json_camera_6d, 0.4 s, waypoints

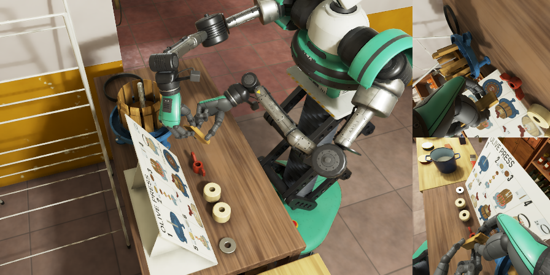R -47 -27 1141, 48 41 77, -36 90 -25, 10, tips 15 33 124, 24 58 125, 7 59 125, -10 40 60, -21 40 55. L -14 -8 1191, -39 88 -26, 80 18 -58, 30, tips 16 -24 124, 24 -70 126, 6 -69 125, -10 -43 56, -22 -42 51. Base. Camera 1018, 2 -67 -74
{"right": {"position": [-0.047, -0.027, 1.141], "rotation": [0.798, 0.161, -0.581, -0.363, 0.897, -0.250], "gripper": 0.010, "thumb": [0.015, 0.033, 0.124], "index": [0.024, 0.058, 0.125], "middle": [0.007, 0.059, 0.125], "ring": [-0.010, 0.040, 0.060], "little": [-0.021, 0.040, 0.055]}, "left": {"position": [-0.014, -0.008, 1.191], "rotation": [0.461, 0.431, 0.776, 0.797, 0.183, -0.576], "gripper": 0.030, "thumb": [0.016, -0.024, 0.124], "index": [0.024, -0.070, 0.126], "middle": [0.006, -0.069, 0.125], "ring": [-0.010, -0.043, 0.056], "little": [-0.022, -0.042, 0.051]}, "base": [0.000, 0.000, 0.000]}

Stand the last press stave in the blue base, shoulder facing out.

{"right": {"position": [-0.047, -0.027, 1.141], "rotation": [0.798, 0.161, -0.581, -0.363, 0.897, -0.250], "gripper": 0.000, "thumb": [0.016, 0.041, 0.122], "index": [0.023, 0.053, 0.124], "middle": [0.006, 0.056, 0.124], "ring": [-0.010, 0.041, 0.057], "little": [-0.021, 0.041, 0.053]}, "left": {"position": [-0.014, -0.008, 1.191], "rotation": [0.461, 0.431, 0.775, 0.797, 0.183, -0.576], "gripper": 0.035, "thumb": [0.016, -0.021, 0.124], "index": [0.024, -0.071, 0.126], "middle": [0.006, -0.072, 0.125], "ring": [-0.010, -0.041, 0.062], "little": [-0.021, -0.039, 0.057]}, "base": [0.000, 0.000, 0.000]}
